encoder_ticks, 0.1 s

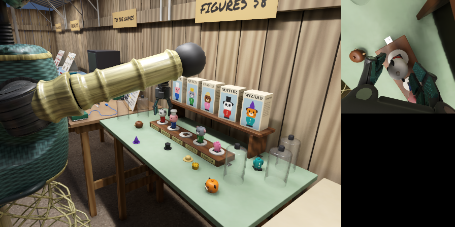R joints 106 16 72 94 105 76 26, 722 113 98, -1 0 -100, 74 -67 -1, 69. Torso joints 540. Base. Camera 94 -955 505, 51 80 -32, 85 -53 2
3254,2226,2868,3121,3245,2911,2349,69,540,0,0,2048

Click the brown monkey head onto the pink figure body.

3254,2226,2868,3121,3246,2911,2349,72,540,0,0,2048
